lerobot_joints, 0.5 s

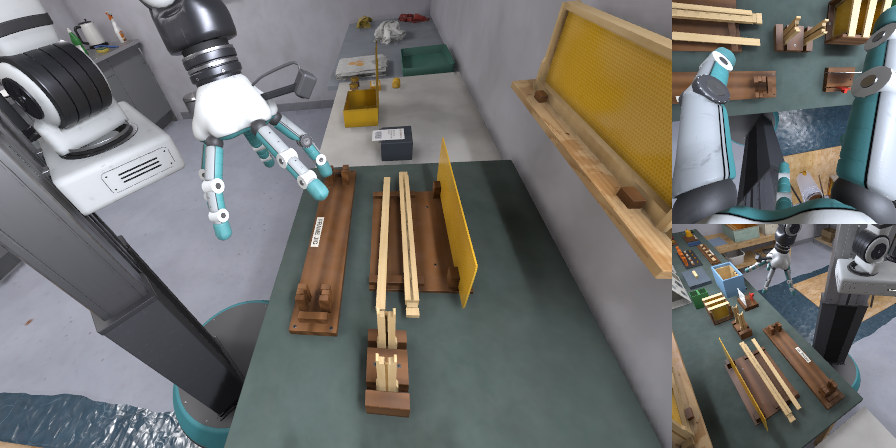R joints 67 0 131 -16 36 138, 196 -415 1198, -6 -30 -95, -97 23 -1, 158, tips 0 -90 147, 113 -37 129, 53 73 147, -53 73 147, -113 -37 129. Torso joints 850. Base. Camera 64 -742 1445, 42 58 -69, 72 -68 -13
{"j1.pos": 67.4, "j2.pos": -0.5, "j3.pos": 130.8, "j4.pos": -16.3, "j5.pos": 36.0, "j6.pos": 137.9, "grip.pos": 100, "thumb_x.pos": 0.0, "thumb_y.pos": -89.9, "thumb_z.pos": 146.6, "index_x.pos": 113.3, "index_y.pos": -37.0, "index_z.pos": 128.7, "middle_x.pos": 52.8, "middle_y.pos": 72.8, "middle_z.pos": 146.7, "ring_x.pos": -52.8, "ring_y.pos": 72.8, "ring_z.pos": 146.7, "little_x.pos": -113.3, "little_y.pos": -37.0, "little_z.pos": 128.7, "t1.pos": 849.8, "forward.pos": 0.0, "left.pos": 0.0, "turn_left.pos": 0.0}

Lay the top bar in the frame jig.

{"j1.pos": 66.6, "j2.pos": 0.2, "j3.pos": 130.2, "j4.pos": -16.8, "j5.pos": 36.3, "j6.pos": 139.1, "grip.pos": 100, "thumb_x.pos": 0.0, "thumb_y.pos": -89.8, "thumb_z.pos": 146.7, "index_x.pos": 112.8, "index_y.pos": -36.5, "index_z.pos": 129.1, "middle_x.pos": 52.8, "middle_y.pos": 72.7, "middle_z.pos": 146.7, "ring_x.pos": -52.8, "ring_y.pos": 72.7, "ring_z.pos": 146.7, "little_x.pos": -112.8, "little_y.pos": -36.5, "little_z.pos": 129.1, "t1.pos": 849.8, "forward.pos": 59.6, "left.pos": 39.3, "turn_left.pos": 0.0}
